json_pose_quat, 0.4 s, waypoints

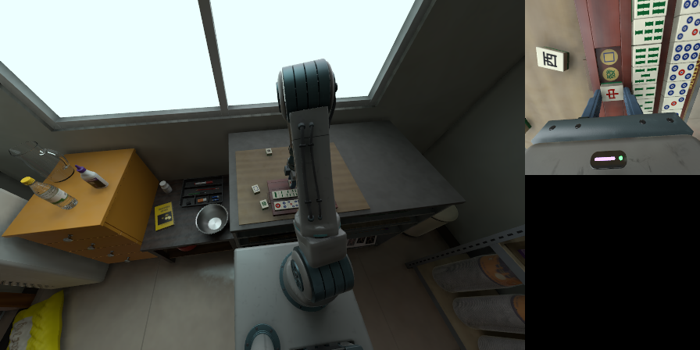R 470 -53 40, 0 1 -100, -100 -2 0, 39. Base. Camera -2 142 736, 61 -7 -79, -11 -99 0
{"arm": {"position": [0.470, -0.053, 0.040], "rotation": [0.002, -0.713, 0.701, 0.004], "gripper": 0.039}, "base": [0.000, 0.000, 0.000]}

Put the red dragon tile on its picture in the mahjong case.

{"arm": {"position": [0.470, -0.053, 0.038], "gripper": 0.054}}
